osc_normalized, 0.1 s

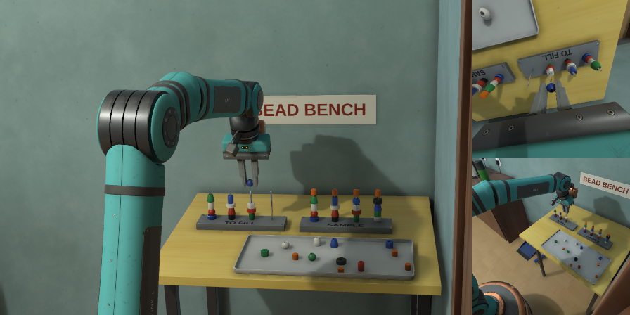R 759 -332 121, 19 -6 -98, 30 95 0, 17. Camera -1025 -99 757, 95 -11 -30, -13 -99 -5

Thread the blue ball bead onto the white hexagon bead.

[0.003, -0.001, -0.022, 0.000, 0.000, 0.000, 0.78]
